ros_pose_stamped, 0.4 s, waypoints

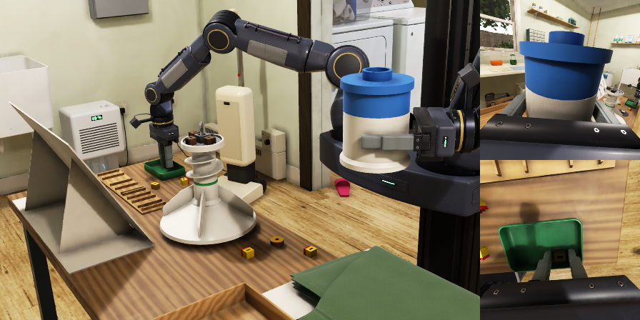R 381 -667 763, 0 0 -100, -1 -100 0, 30. L 461 268 1091, 73 -68 0, -68 -73 0, 98. Base. Camera 1086 877 1356, -50 -80 -34, -83 55 -5
right_pose: {position: {x: 0.3809, y: -0.6671, z: 0.7633}, orientation: {x: -1.000, y: 0.005, z: 0.001, w: 0.001}}
right_gripper: {position: 0.0301}
left_pose: {position: {x: 0.4609, y: 0.2679, z: 1.0910}, orientation: {x: 0.659, y: -0.260, z: 0.657, w: 0.258}}
left_gripper: {position: 0.0978}
base: {forward: 0.0000, left: 0.0000, turn_left: 0.000}

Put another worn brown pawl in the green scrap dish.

right_pose: {position: {x: 0.3819, y: -0.6633, z: 0.7914}, orientation: {x: -1.000, y: 0.005, z: 0.000, w: 0.001}}
left_pose: {position: {x: 0.4607, y: 0.2677, z: 1.0915}, orientation: {x: 0.659, y: -0.259, z: 0.657, w: 0.259}}
left_gripper: {position: 0.0880}
base: {forward: 0.0001, left: 0.0001, turn_left: 0.000}
